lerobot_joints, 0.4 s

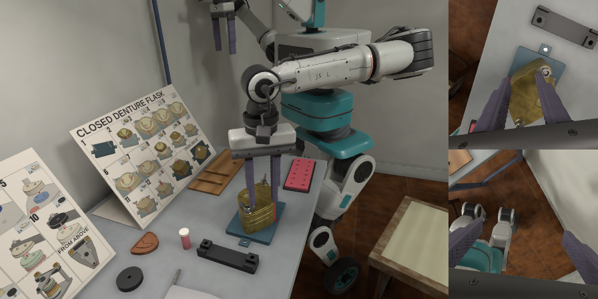R joints 158 48 -114 106 -40 106 -124, 310 -231 336, 0 0 -100, 0 -100 0, 128. L joints 117 52 -121 73 109 -86 86, 530 410 104, 0 -1 -100, 94 -34 0, 40. Torso joints 318. Base. Camera 785 852 497, -32 -83 -46, -91 41 -9
{"right_j1.pos": 157.7, "right_j2.pos": 47.8, "right_j3.pos": -113.7, "right_j4.pos": 106.0, "right_j5.pos": -40.5, "right_j6.pos": 106.5, "right_j7.pos": -123.9, "right_grip.pos": 100, "left_j1.pos": 117.2, "left_j2.pos": 52.1, "left_j3.pos": -121.4, "left_j4.pos": 73.1, "left_j5.pos": 108.7, "left_j6.pos": -85.9, "left_j7.pos": 86.2, "left_grip.pos": 31, "t1.pos": 317.7, "forward.pos": 0.0, "left.pos": 0.0, "turn_left.pos": 0.0}

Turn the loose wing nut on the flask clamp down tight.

{"right_j1.pos": 157.7, "right_j2.pos": 47.8, "right_j3.pos": -113.8, "right_j4.pos": 106.1, "right_j5.pos": -40.5, "right_j6.pos": 106.5, "right_j7.pos": -123.9, "right_grip.pos": 100, "left_j1.pos": 114.9, "left_j2.pos": 49.6, "left_j3.pos": -121.1, "left_j4.pos": 65.0, "left_j5.pos": 109.4, "left_j6.pos": -86.4, "left_j7.pos": 91.5, "left_grip.pos": 30, "t1.pos": 317.7, "forward.pos": 0.0, "left.pos": 0.1, "turn_left.pos": 0.0}
